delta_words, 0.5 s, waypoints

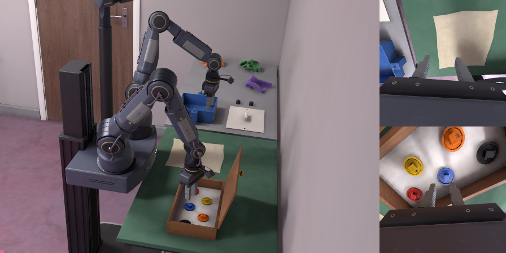R 77 1119 1469, 0 100 0, -58 0 -81, 28. L 162 954 1971, 0 100 0, -30 0 -95, 53. Base. Camera 1968, 3 48 88, 100 -7 0

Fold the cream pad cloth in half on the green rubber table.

R right 3 up 33 away 43 ccw 18 open 33 L left 9 down 46 away 4 cw 21 open 12 B500500500
